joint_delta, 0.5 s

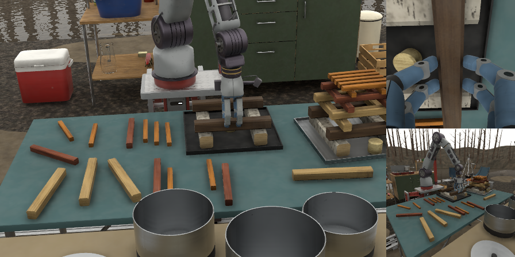R joints -22 25 122 0 33 23, 720 173 79, 0 0 -100, 100 0 0, 30, tips 18 -23 146, 18 23 146, -18 23 146, -18 -23 146. Torso joints 357. Base. Camera 2272 8 820, -90 2 -44, 5 100 -4

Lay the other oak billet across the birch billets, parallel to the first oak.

R500502501500497500515t500492500i500507500m500507500r500493500 B500500500
